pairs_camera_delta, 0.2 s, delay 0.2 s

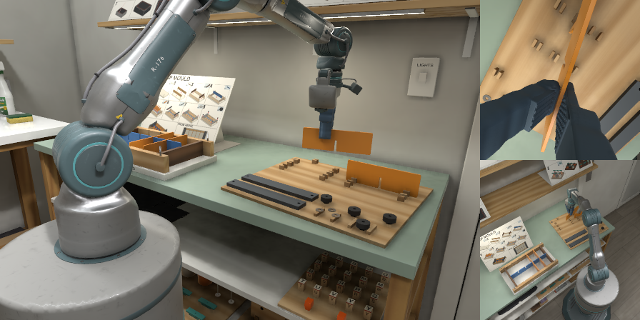R 244 -73 969, 0 95 30, -40 28 -87, 3. Base. Camera 359, 1 -95 -30

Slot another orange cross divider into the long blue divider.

position x=-108 y=-19 z=+29 rotation rx=+0.4 ry=-13.2 rz=-3.6 grip=-3 | base forward=+0 left=+0 turn_left=+0.0
